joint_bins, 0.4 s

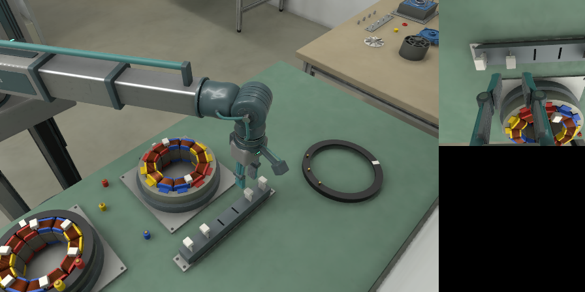R joints -28 93 163 163 0 -93 29, 740 373 123, -1 0 -100, -1 -100 0, 29. Torso joints 658. Base. Camera 1066 -15 767, -51 47 -73, 69 73 -1

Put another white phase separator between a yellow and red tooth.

128 126 129 129 128 130 128 77 128 128 128 128
